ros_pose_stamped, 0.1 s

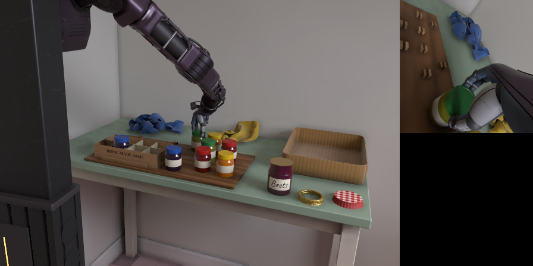R 567 -251 884, 1 0 -100, 78 62 1, 47, tips 13 8 105, 20 68 105, 5 68 105, -9 34 55, -18 33 49. Base. Camera -751 -594 1315, 92 24 -30, 26 -97 3
pose: {position: {x: 0.5670, y: -0.2508, z: 0.8843}, orientation: {x: 0.436, y: 0.900, z: 0.003, w: 0.002}}
gripper: {position: 0.0470}
thumb: {thumb_x: 0.0131, thumb_y: 0.0083, thumb_z: 0.1047}
index: {index_x: 0.0198, index_y: 0.0678, index_z: 0.1053}
middle: {middle_x: 0.0054, middle_y: 0.0679, middle_z: 0.1053}
ring: {ring_x: -0.0086, ring_y: 0.0340, ring_z: 0.0548}
little: {little_x: -0.0178, little_y: 0.0332, little_z: 0.0492}
base: {forward: 0.0000, left: 0.0000, turn_left: 0.000}

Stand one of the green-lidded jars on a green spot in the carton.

pose: {position: {x: 0.5669, y: -0.2509, z: 0.8844}, orientation: {x: 0.436, y: 0.900, z: 0.003, w: 0.002}}
gripper: {position: 0.0306}
thumb: {thumb_x: 0.0141, thumb_y: 0.0327, thumb_z: 0.1007}
index: {index_x: 0.0188, index_y: 0.0552, index_z: 0.1033}
middle: {middle_x: 0.0049, middle_y: 0.0542, middle_z: 0.1022}
ring: {ring_x: -0.0086, ring_y: 0.0340, ring_z: 0.0523}
little: {little_x: -0.0173, little_y: 0.0332, little_z: 0.0472}
base: {forward: -0.0002, left: -0.0001, turn_left: 0.000}
